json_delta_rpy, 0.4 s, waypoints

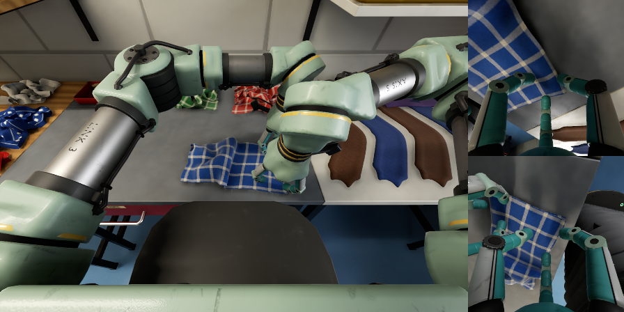R 330 -107 833, 22 -1 -98, -92 33 -21, 50, tips 0 -33 147, 28 16 147, -28 17 147. L 449 -129 804, -1 0 -100, 99 -13 -1, 43, tips 0 29 146, 25 -14 147, -26 -15 147. Base. Head 0 52. Camera 101 -2 1205, 62 0 -79, 0 -100 0

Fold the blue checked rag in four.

{"right": {"position": {"x": 0.0, "y": 0.0, "z": 0.1}, "thumb": {"thumb_x": 0.0, "thumb_y": 0.8, "thumb_z": 0.0}, "index": {"index_x": -0.4, "index_y": 0.0, "index_z": -0.1}, "middle": {"middle_x": -0.1, "middle_y": 0.2, "middle_z": -0.1}}, "left": {"position": {"x": 0.9, "y": 0.2, "z": -7.7}, "thumb": {"thumb_x": 0.0, "thumb_y": 0.6, "thumb_z": 0.0}, "index": {"index_x": -0.3, "index_y": 0.0, "index_z": -0.1}, "middle": {"middle_x": 0.0, "middle_y": -0.1, "middle_z": -0.1}}}
